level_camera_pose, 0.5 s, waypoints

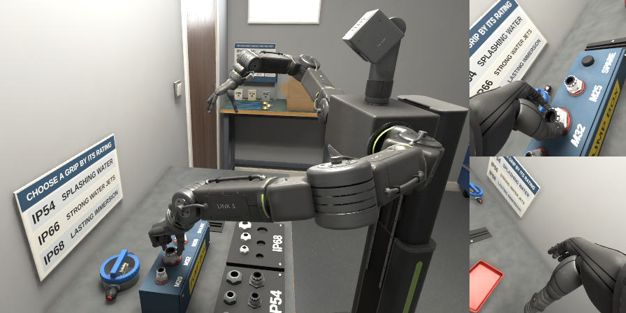R -41 275 1136, 0 100 0, -99 0 -10, 81, tips 13 -10 103, 18 89 104, 3 90 105, -11 90 102, -24 88 86. L -151 494 607, 0 100 0, 82 0 -57, 17, tips 19 -19 105, 12 -60 105, 6 -37 53, -8 -34 48, -18 -34 43. Base. Camera 590, 0 38 93, 100 -1 0
R490569534500600500401500490081t500500500i500500500m500500500r500500500l500500500 L462623402500600500582500443017t500500500i500500500m500500500r500500500l500500500 B500500500

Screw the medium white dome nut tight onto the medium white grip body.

L474618409501600500593499464029t495508500i500492500m500501507r500501505l501501506
